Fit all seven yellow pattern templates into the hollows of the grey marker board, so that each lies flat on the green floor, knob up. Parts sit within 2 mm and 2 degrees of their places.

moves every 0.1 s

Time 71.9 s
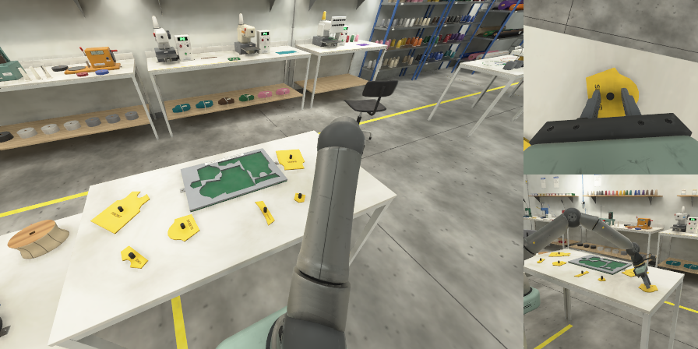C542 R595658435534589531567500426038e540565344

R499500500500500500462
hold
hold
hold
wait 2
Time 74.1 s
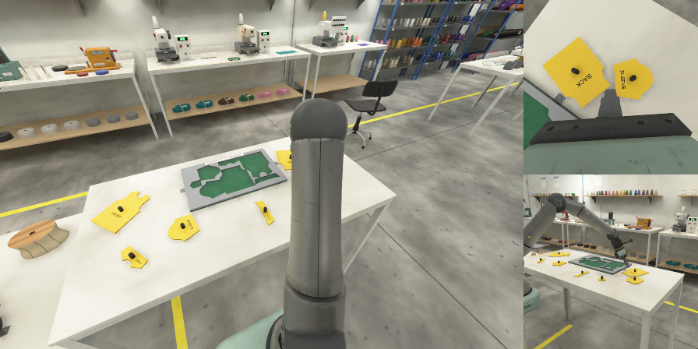C542 R547643433521589541589500455000e521548331

hold
R500500500500500500538
hold
hold
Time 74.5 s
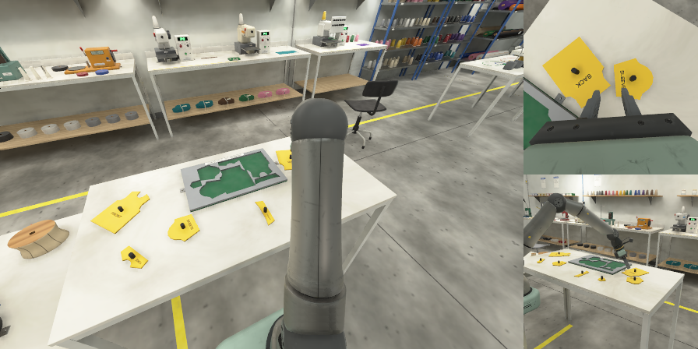C542 R547644433521589541589500455038e522548331

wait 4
R501501500
R509504500500497500500
R520508500500493500500
R533512500499490501500
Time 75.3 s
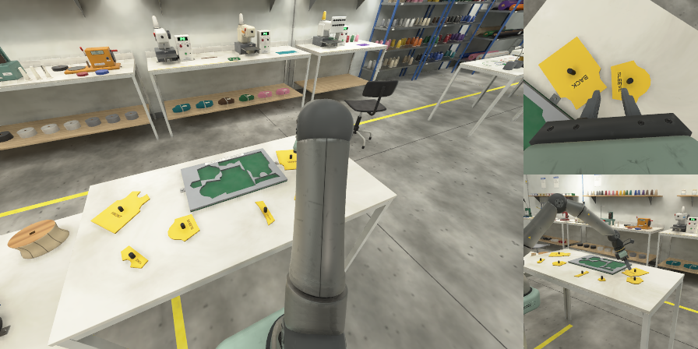C542 R551645433519589542591499459038e526548331

R538514500499488501500
R528513501500491501500
R512510500500496500500
hold
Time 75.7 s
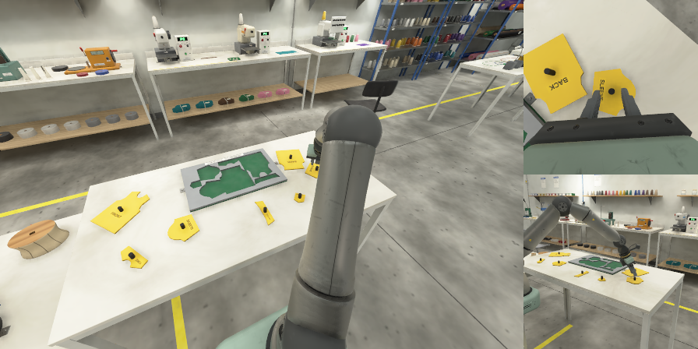C542 R563651433513589543596500471038e538551333

R501501500500500500500
hold
hold
R501506502
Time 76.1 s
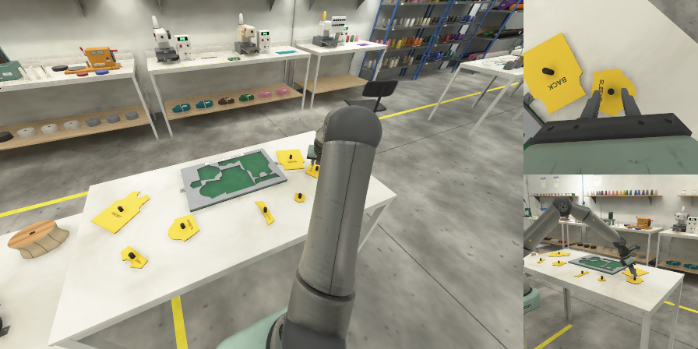C542 R563651433513589543596500471038e538551333

R502511504
R502514505
R501514504
R501510502
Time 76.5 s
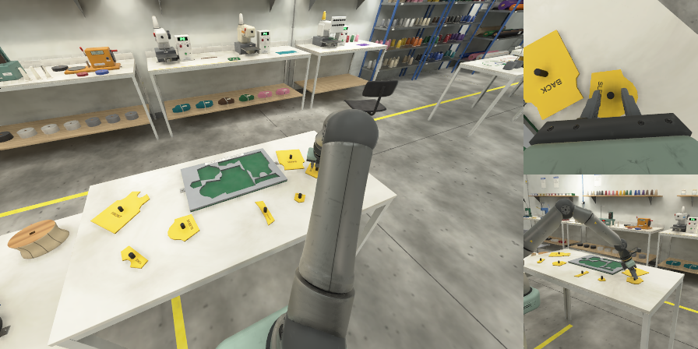C542 R564656435513589543596500471038e539555336

R500506500
hold
hold
R500500500500500500462
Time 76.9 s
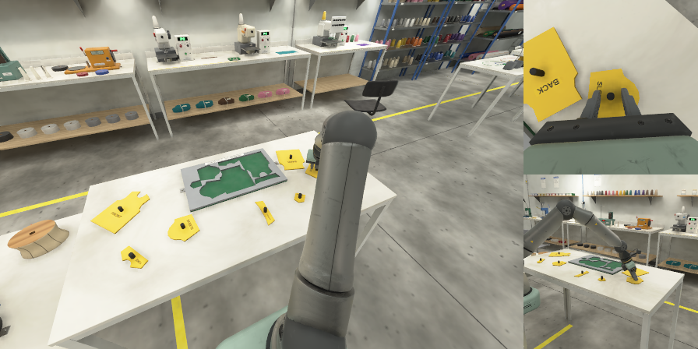C542 R564658435513589543596500471038e539555337

hold
hold
hold
hold
hold
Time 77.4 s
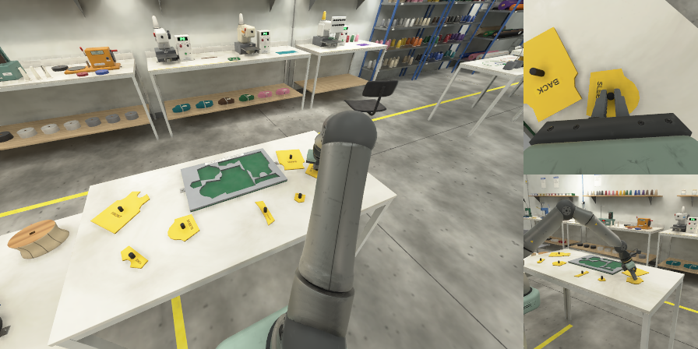C542 R564658435513589543596500471012e539555337

R500492500
R500484500
R499476500
R496473500500499500500
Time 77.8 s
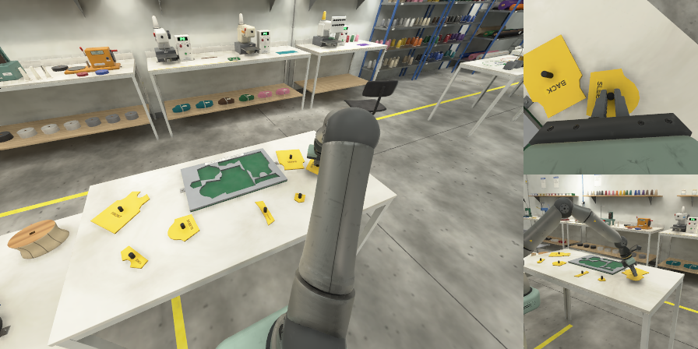C542 R563652435513589543596500471012e538553334

R486474499500497500500
R474481499500495500500
R460490498500492500500
R451497498500490500500
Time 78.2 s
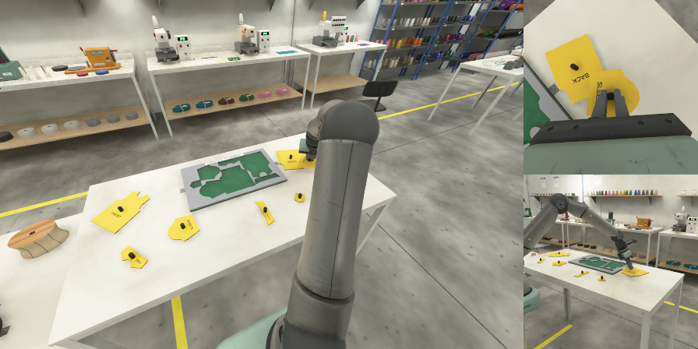C542 R550643434509589544598500481012e534548330

R445500497500489500500
R443501497500489500500
R443500497500489500500
R443500497499489500500
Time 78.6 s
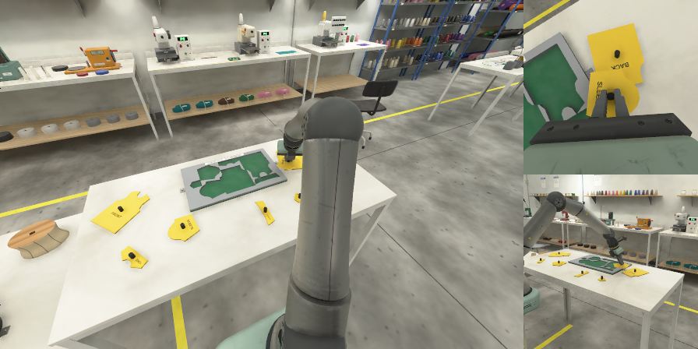C542 R525644433502589545600500497012e527546329

R443499497500489500500
R443500497500489501500
R443500497500488501500
R443500497500488500500
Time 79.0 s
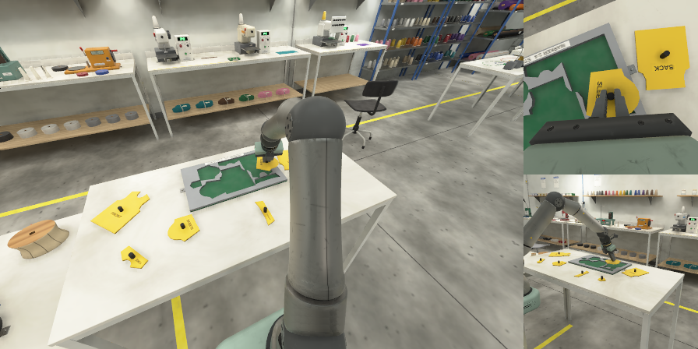C542 R500644432493590544599500515012e519546329

R443500497500489500500
R443500497500489500500
R444500497500489500500e485506506
R443500497500489500500e485508507
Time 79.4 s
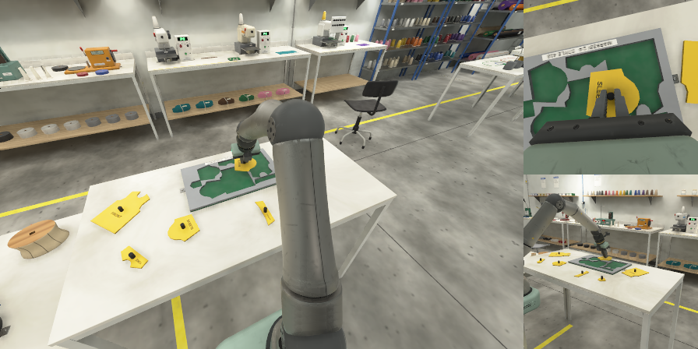C542 R474644431486590542595500531012e512548331

R443499497501489500500e483509508
R443500497501489500500e482510508
R444499497500489500500e480512509
R445501497500489500500
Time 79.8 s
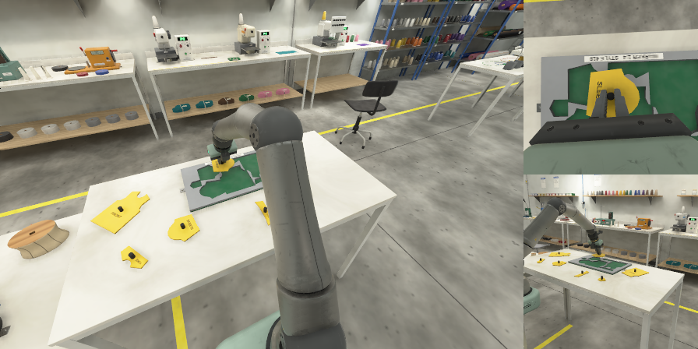C542 R449644430480590540588499547012e504553335

R453505497500490501500
R463510498500492501500
R477515499500495500500
R487518499
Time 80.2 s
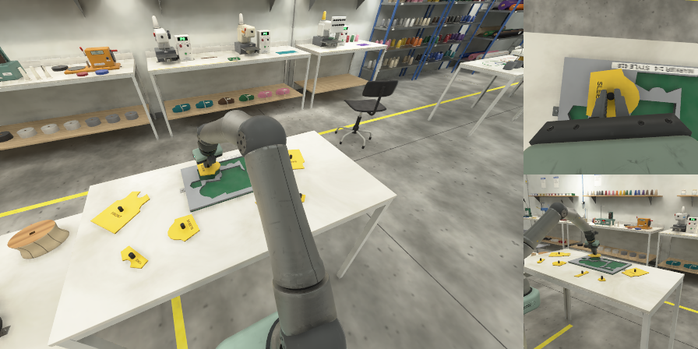C542 R435649429476590537583500556012e497559339

R495517500
R499513500
R500506499
R500503499
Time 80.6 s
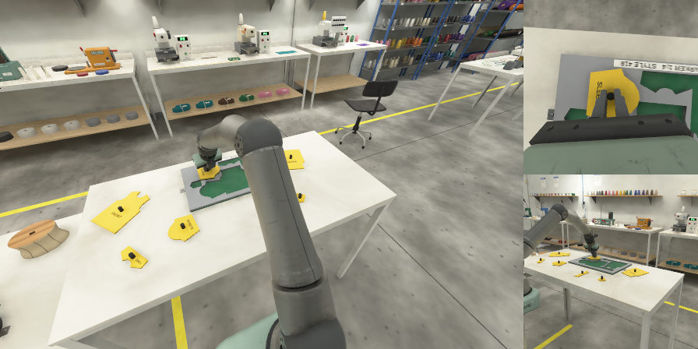C542 R434653429476590537583500556012e495561340

R500501500
hold
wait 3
R500501501
R500502501
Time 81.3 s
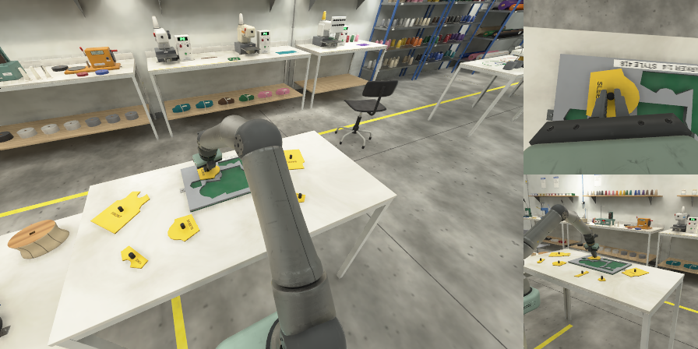C542 R434654429476590537583500556012e495561340

R500502501500499500500
R500502500
R500503500
R500504500
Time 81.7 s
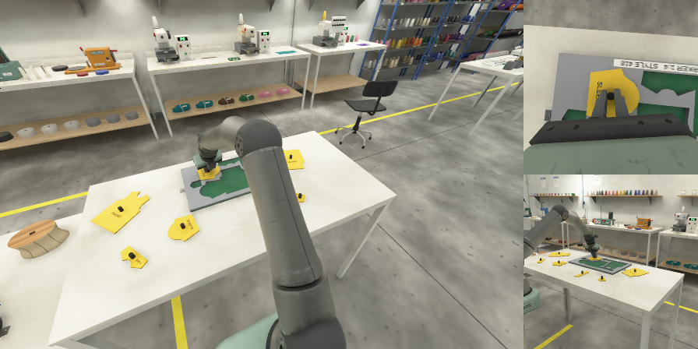C542 R434655429475590537583500556012e495562341

R500504500
R500503500
R500502500
hold
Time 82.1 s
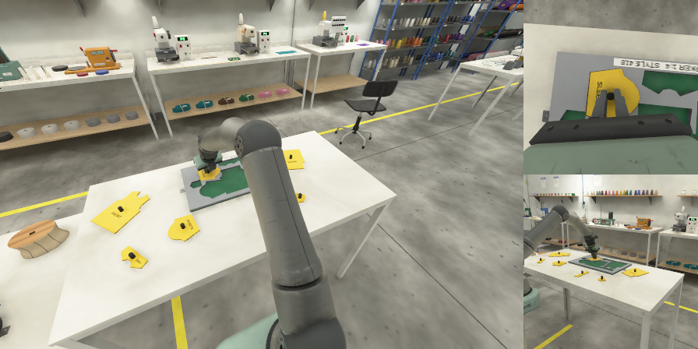C542 R434657429475590537583500556012e495563341

hold
R500500500500500500518
hold
hold
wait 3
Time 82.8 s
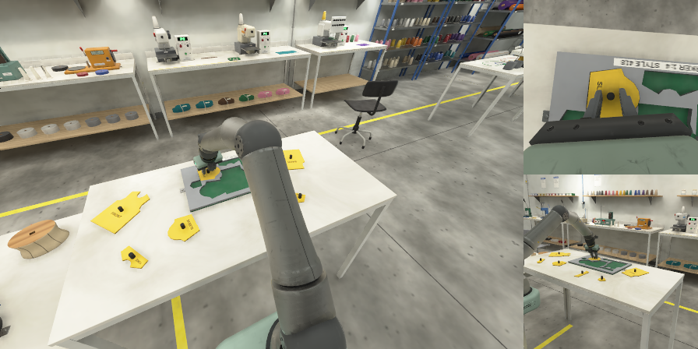C542 R434657429475589537583500556030e495563341

hold
hold
R500494500500500500508
R500488499
R500481495
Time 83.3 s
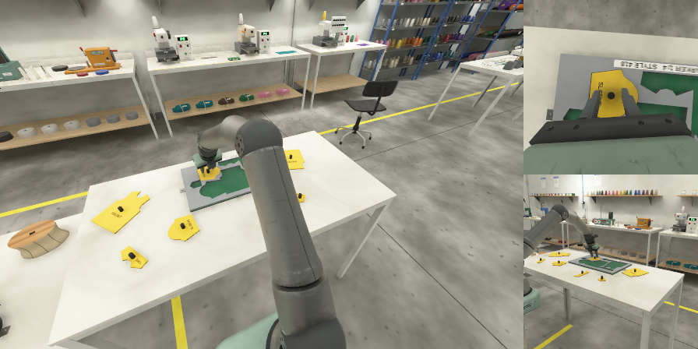C542 R434654429475589537583500556038e495562341

R499477489500501500500
R498479477
R497485466499501500500
R496492456499501499500
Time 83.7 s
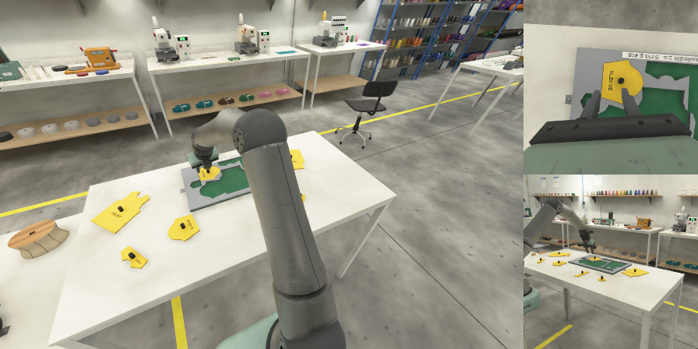C542 R433645417476590537584500555038e496553332

R495498449499502499500
R494500446498502499500
R495500446
R496500446498501499500
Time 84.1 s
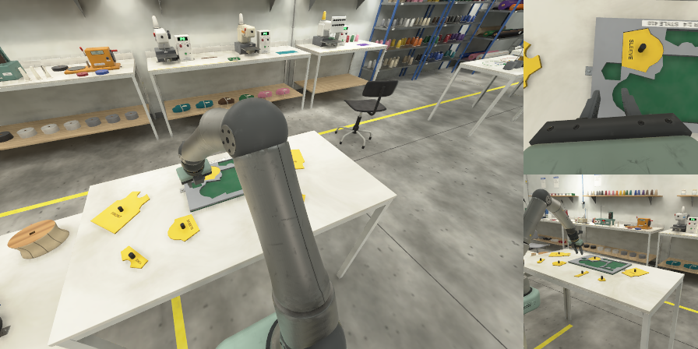C542 R431645393477590536585500553038e494542318

R495500445498502499500
R495501446
R495501447499501499500
R495503449498502499500
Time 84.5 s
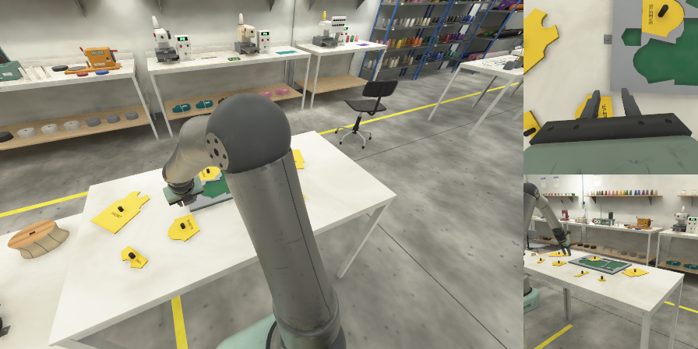C542 R429645372479591535586500551038e493535303

R495506452
R497510461499501499500
R498512472
R498511485
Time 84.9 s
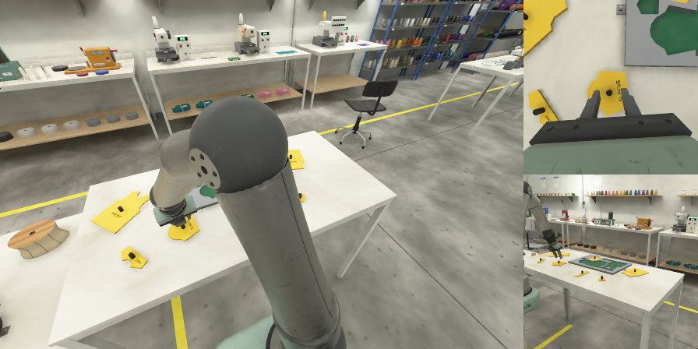C542 R427650354480592534587500550038e491533294

R499508494
hold
R500501500
hold
hold
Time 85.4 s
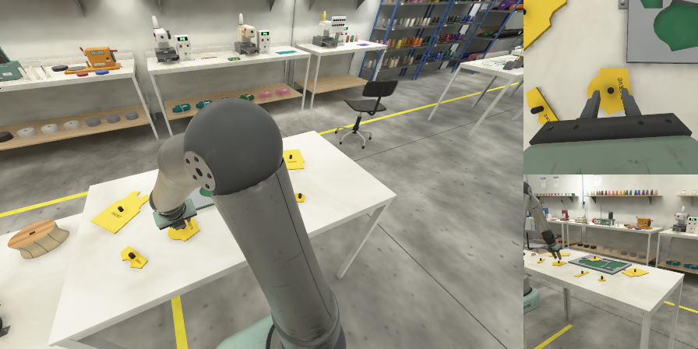C542 R427651354480592534587500550038e490534294

R499506502
R498512504499501500500
R498515505
R498514504
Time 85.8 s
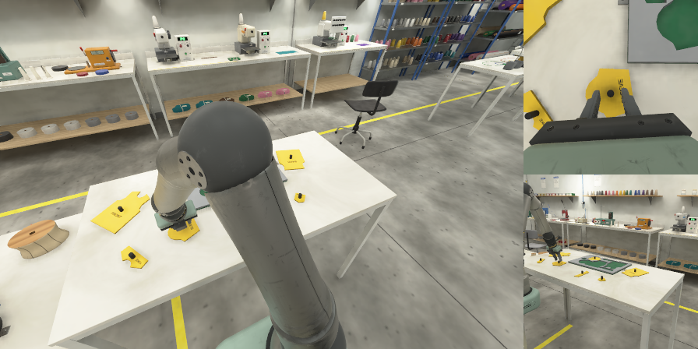C542 R427655355481592533587500549038e487535297

R499510501
R499505500
hold
hold
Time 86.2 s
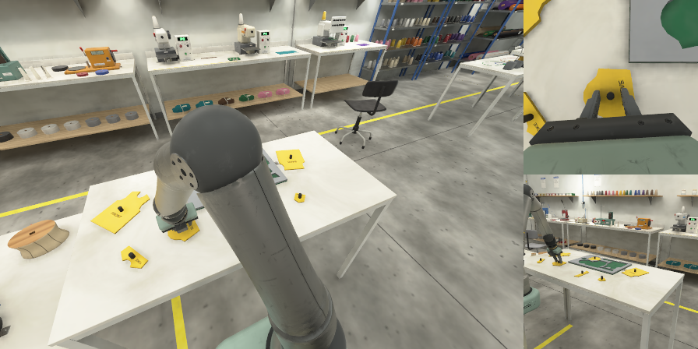C542 R426658355481592534587500549038e484537298

R500500500500500500461
hold
hold
hold
hold
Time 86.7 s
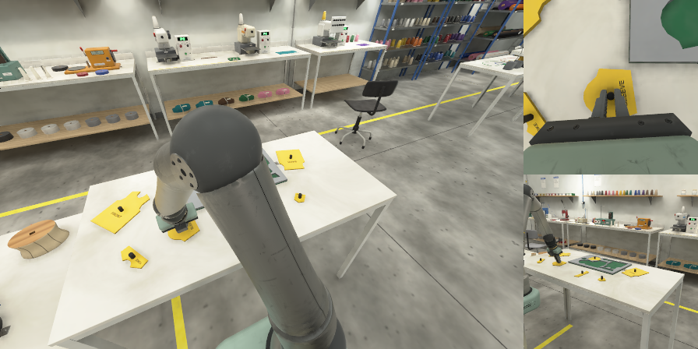C542 R426658355481592534587500549012e484537298

hold
R500493500
R501484500
R501476501
